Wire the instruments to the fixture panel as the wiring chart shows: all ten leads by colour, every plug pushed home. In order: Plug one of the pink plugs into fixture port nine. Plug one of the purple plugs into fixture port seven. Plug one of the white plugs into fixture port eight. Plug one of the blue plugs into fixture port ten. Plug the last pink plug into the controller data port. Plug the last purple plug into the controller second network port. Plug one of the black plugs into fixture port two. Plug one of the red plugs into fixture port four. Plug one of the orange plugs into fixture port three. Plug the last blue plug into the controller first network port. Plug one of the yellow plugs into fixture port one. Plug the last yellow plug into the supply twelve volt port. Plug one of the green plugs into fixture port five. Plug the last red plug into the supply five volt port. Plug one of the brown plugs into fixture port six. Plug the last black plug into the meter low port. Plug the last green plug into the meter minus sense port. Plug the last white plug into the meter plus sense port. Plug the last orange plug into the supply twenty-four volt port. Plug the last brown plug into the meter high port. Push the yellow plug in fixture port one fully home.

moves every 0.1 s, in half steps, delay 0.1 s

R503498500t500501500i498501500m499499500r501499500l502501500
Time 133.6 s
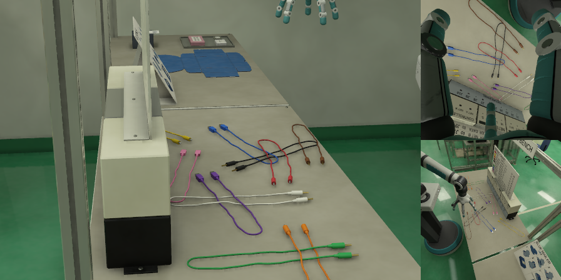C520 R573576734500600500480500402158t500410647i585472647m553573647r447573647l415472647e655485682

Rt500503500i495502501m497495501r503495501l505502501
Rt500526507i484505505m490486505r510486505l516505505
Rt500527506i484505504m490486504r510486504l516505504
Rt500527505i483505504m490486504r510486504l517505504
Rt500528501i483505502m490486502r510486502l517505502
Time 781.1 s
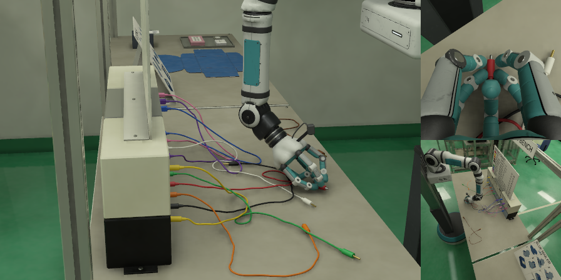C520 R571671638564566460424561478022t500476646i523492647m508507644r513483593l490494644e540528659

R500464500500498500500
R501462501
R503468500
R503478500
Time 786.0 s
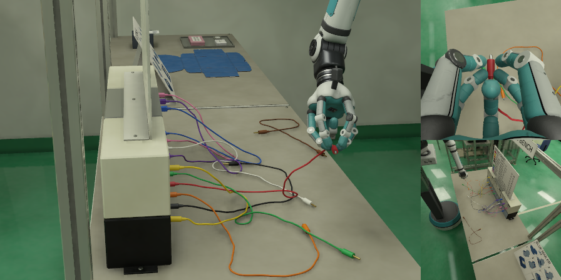C520 R568619568496566425444561556022t500476646i523492647m508508644r513483593l490494644e599483598

B486539501
B488533501
B490528500
B492522500
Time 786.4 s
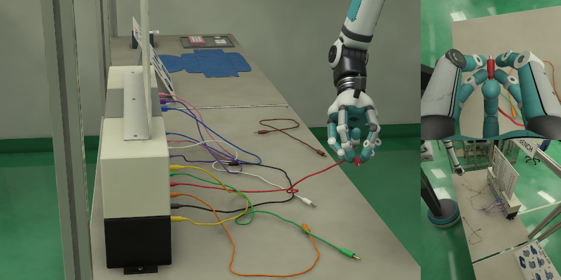C520 R576619551496566425444561556022t500476646i523492647m508508644r513483593l490494644e608483578

B495515500
B497508500
hold
hold
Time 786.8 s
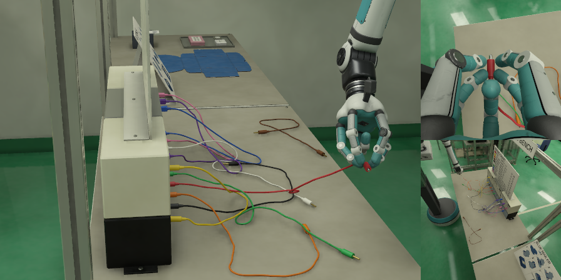C520 R578619547496566425444561556022t500476646i523492647m508508644r513483593l490494644e611483574

hold
hold
hold
hold
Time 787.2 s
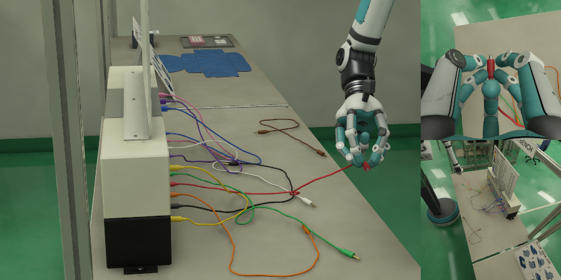C520 R578619548496566425444561556022t500476646i523492647m508508644r513483593l490494644e611483574

hold
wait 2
R492496500500506500500
R477494504500516500500
R458492507500528500500
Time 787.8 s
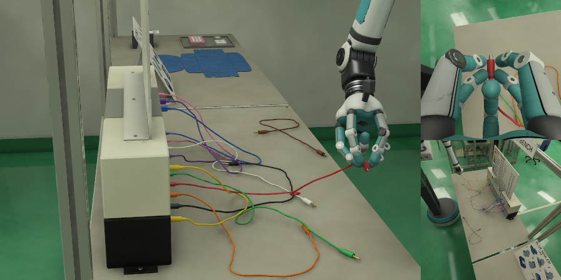C520 R576619548494566425446561558022t500476646i523492647m508508644r513483593l490494644e611482574

R442490509500538500500
R425488510501548501500
R413488512501556501500
R407486512500560503500
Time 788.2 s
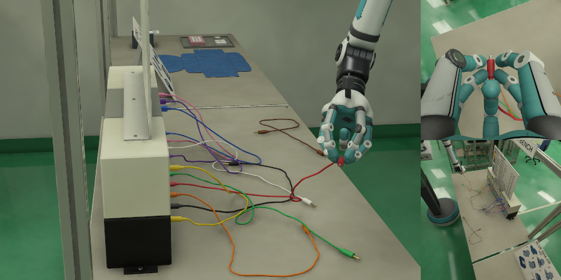C520 R564617550475566429463561570022t500476646i523492647m508508644r513483593l490494644e611481573

R407488512500560503500
R407494512501556501500
R406502511500554500500
R403510511500550500500
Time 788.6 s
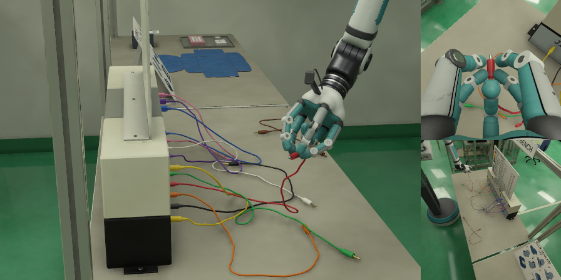C520 R539615553445566449499561579022t500476646i523492647m508508644r513483593l490494644e607480566

R403518511503548500500
R401522509503548500500
R403524508503546500500
R405526508503542500500
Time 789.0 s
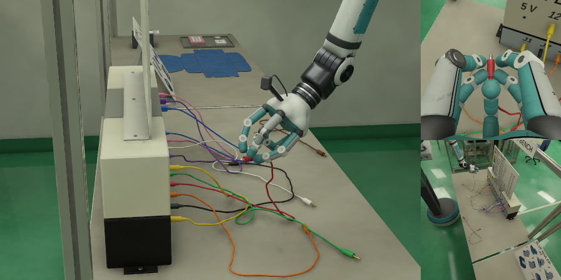C520 R520619556433567468524561576022t500476646i523492647m508508644r513483593l490494644e602484560

R411528508501538501500
R422532504500530500500
R436534501500522500500
R452532499501512501500
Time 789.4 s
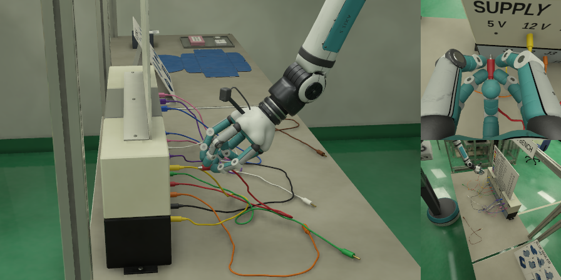C520 R500626558427567487544560567022t500476646i523492647m508508644r513483593l490494644e594494553

R467526497
R482516499
R490506499
hold
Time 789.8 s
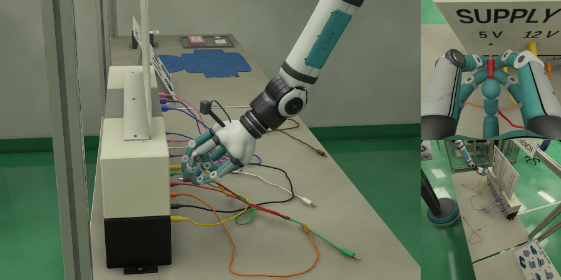C520 R492632557426567491547560564022t500476646i523492647m508508644r513483593l490494644e591503550

R500498500
hold
hold
R500498500
R496498499
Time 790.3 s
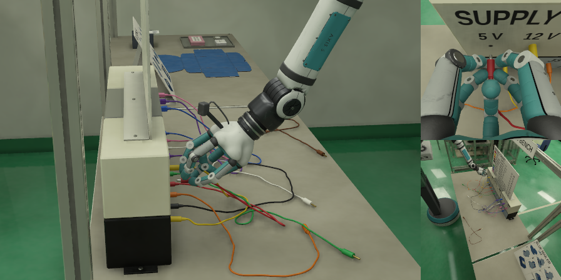C520 R491632557426567491547560565022t500476646i523492647m508508644r513483593l490494644e590504550

R492498500
R490498499500498500500
R490498499
R490498499
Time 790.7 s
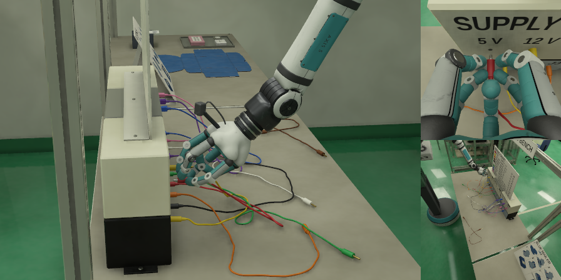C520 R489632557426567491547560565022t500476646i523492647m508508644r513483593l490494644e590505550

R490496499
R491496497
R493496499
R496496499
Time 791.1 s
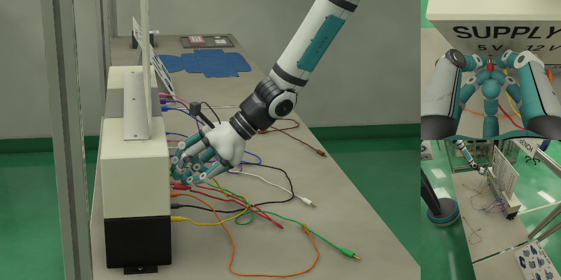C520 R486632557426567491547560565018t500476646i523492647m504504641r513483593l494497641e590506550

hold
hold
hold
Rm506510505l489497505
